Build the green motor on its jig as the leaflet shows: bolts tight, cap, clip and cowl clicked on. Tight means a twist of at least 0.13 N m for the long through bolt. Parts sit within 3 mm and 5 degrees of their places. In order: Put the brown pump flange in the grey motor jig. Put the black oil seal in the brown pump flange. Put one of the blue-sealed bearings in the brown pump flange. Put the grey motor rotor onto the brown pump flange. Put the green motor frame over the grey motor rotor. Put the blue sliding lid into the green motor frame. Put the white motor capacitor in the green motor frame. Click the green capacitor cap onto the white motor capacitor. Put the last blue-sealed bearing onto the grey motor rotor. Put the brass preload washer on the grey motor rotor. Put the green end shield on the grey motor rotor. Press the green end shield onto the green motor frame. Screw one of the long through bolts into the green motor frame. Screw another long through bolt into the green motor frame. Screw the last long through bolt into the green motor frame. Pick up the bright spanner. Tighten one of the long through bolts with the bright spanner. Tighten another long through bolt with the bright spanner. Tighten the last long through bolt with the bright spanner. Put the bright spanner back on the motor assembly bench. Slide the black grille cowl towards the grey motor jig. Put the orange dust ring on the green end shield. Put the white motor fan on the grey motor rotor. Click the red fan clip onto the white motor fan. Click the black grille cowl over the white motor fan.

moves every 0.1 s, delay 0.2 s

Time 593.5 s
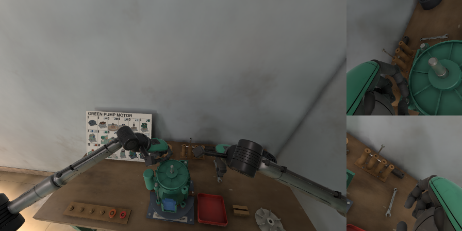C534 R539606322500600500518500598012t517528606i517566608m506543574r490540566l479539560e609572257 L484619337500600500423500437000t514462606i524445609m506456570r491459562l478459556e400583271

Lt493501499i504499499
Lt493503499i504498499
Lt498504500i501496500
Lt505504500i497495500
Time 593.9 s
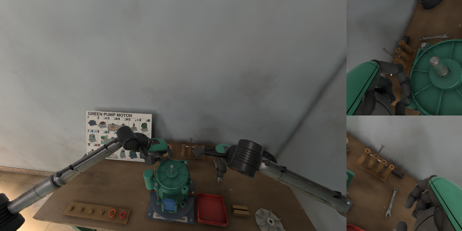C534 R539606321500600500518500598012t517528606i517566608m506543574r490540566l479539560e609572256 L483619337500600500423500436000t509462606i527445608m506456570r491459562l478459556e400582271

Lt510503500i493494501
Lt510502500i491496500
Lt506500500i494500500
Lt503495498i499507498
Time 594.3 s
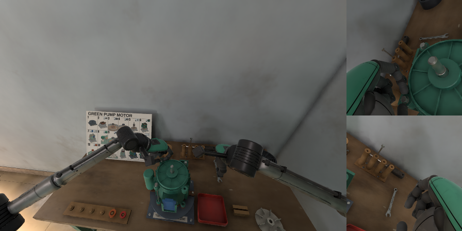C534 R539606322500600500518500598012t517528606i517566608m506543574r490540566l479539560e609572257 L484620337500600500423500437005t516467606i520438608m506456570r491459562l478459556e399583271

Lt501489496i502513496
Lt501488496i502513496
Lt498490496i501511495
hold
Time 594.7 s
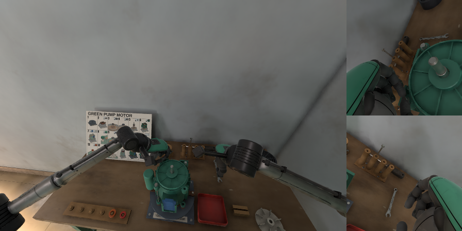C534 R539606322500600500518500598012t517528606i517566608m506543574r490540566l479539560e609572256 L484619337500600500423500437000t519464605i519442608m506456570r491459562l478459556e400583271

Li503512493
hold
Lt499490494
hold
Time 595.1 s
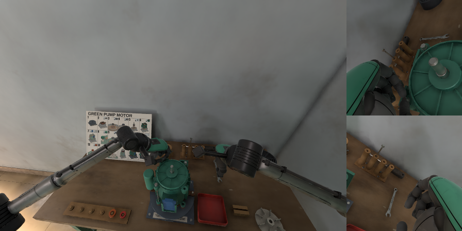C534 R539606322500600500518500598012t517528606i517566608m506543574r490540566l479539560e609572256 L484619337500600500423500437000t517463606i522444609m506456570r491459562l478459556e400582271

Lt500490495
hold
Lt500490495
Lt501494497i498506496
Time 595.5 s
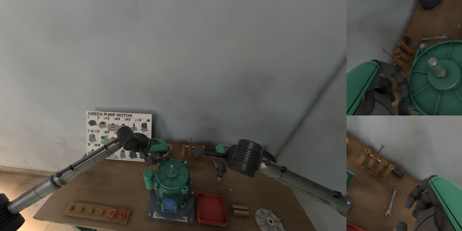C534 R539606322500600500518500598012t517528606i517566608m506543574r490540566l479539560e609572257 L484619337500600500423500437000t516463606i524444609m506456570r491459562l478459556e399583271

Lt499500499i499499499
Lt498504500i500495500
Li500495500
Lt500504500i498496500
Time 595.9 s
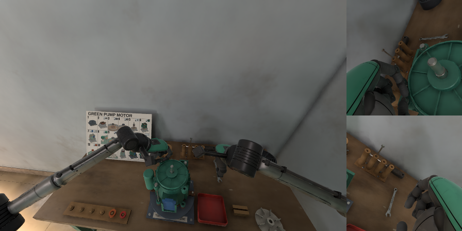C534 R539606322500600500518500598012t517528606i517566608m506543574r490540566l479539560e609572257 L484620337500600500423500437000t515463605i523442608m506456570r491459562l478459556e399583271

Lt503502500i497498500
Lt504501500i496499500
Lt499500500i501500500
Lt500501501i500499500m500501502r500500502l500501501
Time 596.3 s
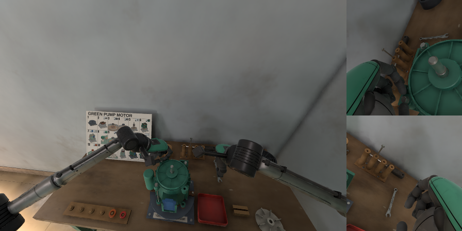C534 R539606322500600500518500598012t517528606i517566608m506543574r490540566l479539560e609572256 L484620337500600500423500437005t516467605i520438608m506456570r491459562l478459556e400583271

Lt501502501i498499499m500501504r500501503l500502503
hold
Lt501495500i499505499r499500502l501501502
Lt500495500i500505500
